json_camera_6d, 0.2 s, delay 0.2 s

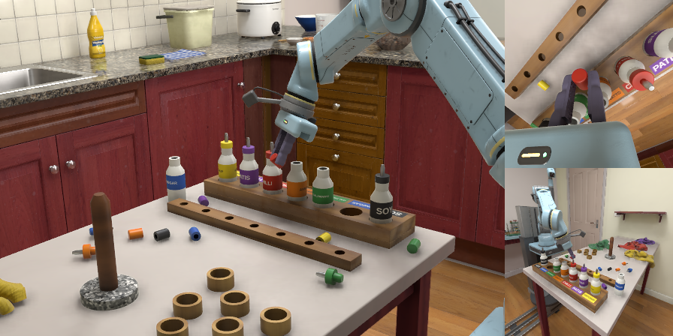R 48 -24 1277, -37 92 15, -32 -28 90, 18. Camera 506, -3 -95 -31
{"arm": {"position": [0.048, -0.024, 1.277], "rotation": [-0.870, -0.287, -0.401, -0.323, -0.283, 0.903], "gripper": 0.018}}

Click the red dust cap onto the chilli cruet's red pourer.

{"arm": {"position": [0.045, -0.056, 1.295], "rotation": [-0.721, -0.547, -0.426, -0.320, -0.283, 0.904], "gripper": 0.000}}
